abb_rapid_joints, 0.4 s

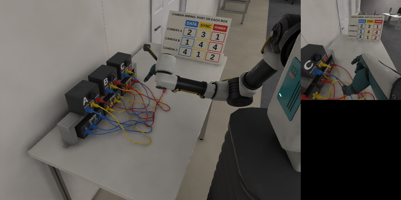R joints 3 28 103 -21 -92 124, 440 -508 155, 54 -23 -81, -39 -92 0, 51, tips 15 3 123, 15 94 125, 6 44 74, -10 40 66, -22 40 59. Torso joints 452. Base. Camera 336 402 722, 9 -78 -62, -99 -12 1
MoveAbsJ [3.2,27.5,102.6,-21.0,-91.9,124.3], vmax, fine, tool0;
g_MoveTo 50.8;
Set_thumb [15.0,3.1,123.1];
Set_index [14.9,94.4,125.5];
Set_middle [6.1,43.5,74.3];
Set_ring [-9.7,40.2,65.7];
Set_little [-21.6,39.6,59.3];
Set_torso [451.9];
Set_base [0.0,0.0,0.0];

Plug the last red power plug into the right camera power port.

MoveAbsJ [2.7,26.1,98.0,-23.8,-98.1,139.9], vmax, fine, tool0;
g_MoveTo 24.6;
Set_thumb [16.9,21.6,106.9];
Set_index [16.2,74.6,107.6];
Set_middle [6.5,43.6,73.8];
Set_ring [-9.7,40.1,65.7];
Set_little [-21.2,39.6,58.7];
Set_base [0.0,0.1,0.0];
